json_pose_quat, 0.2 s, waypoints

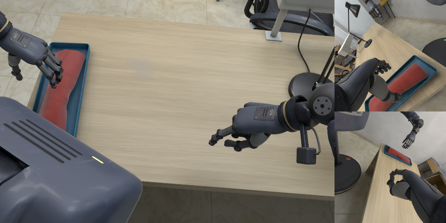R 453 -135 194, 0 0 -100, -17 99 0, 0, tips 33 78 94, 29 110 121, 5 40 64, -10 38 58, -22 37 55. L 367 389 156, -1 0 -100, -37 93 0, 77, tips 15 -1 124, 21 -93 125, 4 -93 126, -13 -94 121, -27 -93 108. Camera 30 -152 821, 53 26 -81, 52 -85 7
{"right": {"position": [0.453, -0.135, 0.194], "rotation": [0.002, -0.086, 0.996, 0.000], "gripper": 0.000, "thumb": [0.033, 0.078, 0.094], "index": [0.029, 0.110, 0.121], "middle": [0.005, 0.040, 0.064], "ring": [-0.010, 0.038, 0.058], "little": [-0.022, 0.037, 0.055]}, "left": {"position": [0.367, 0.389, 0.156], "rotation": [0.003, 0.188, -0.982, -0.001], "gripper": 0.077, "thumb": [0.015, -0.001, 0.124], "index": [0.021, -0.093, 0.125], "middle": [0.004, -0.093, 0.126], "ring": [-0.013, -0.094, 0.121], "little": [-0.027, -0.093, 0.108]}}

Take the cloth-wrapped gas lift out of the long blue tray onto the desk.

{"right": {"position": [0.453, -0.135, 0.193], "thumb": [0.033, 0.078, 0.095], "index": [0.029, 0.111, 0.121]}, "left": {"position": [0.381, 0.390, 0.129], "rotation": [0.000, 0.203, -0.979, -0.001], "gripper": 0.080, "thumb": [0.015, 0.001, 0.124], "index": [0.021, -0.094, 0.125], "middle": [0.004, -0.095, 0.126], "ring": [-0.012, -0.095, 0.121], "little": [-0.028, -0.095, 0.107]}}
